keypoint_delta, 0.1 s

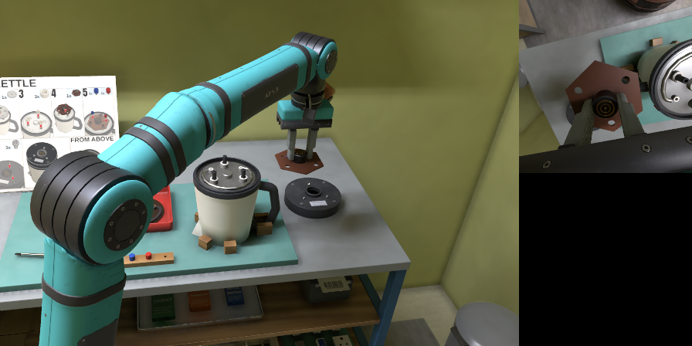R 128 560 957, 0 100 0, -98 0 -20, 32. Base. Camera 811, 4 54 84, 100 -7 0

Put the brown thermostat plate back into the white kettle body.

R435487499490500497509500501 B500500500
